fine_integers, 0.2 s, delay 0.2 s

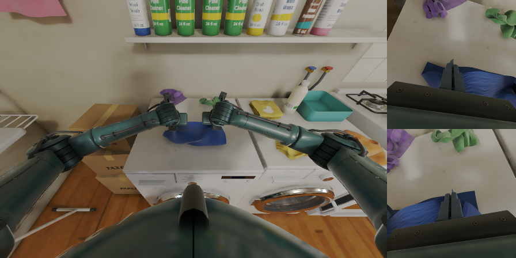R 567 -90 950, 66 0 -75, -1 -100 -1, 2. L 563 79 948, 66 -1 -75, -1 -100 0, 2. Base. Head 0 45. Camera 111 0 1356, 71 0 -71, 0 -100 0
56676,-8957,94998,-29322,240,-11100,231,56305,7906,94805,29341,-128,11076,249,0,0,0,-4,7844

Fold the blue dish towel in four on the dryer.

57731,-9118,91485,-30300,248,-8256,0,57344,8017,91444,30371,-164,8131,0,-5,-15,0,1,7843
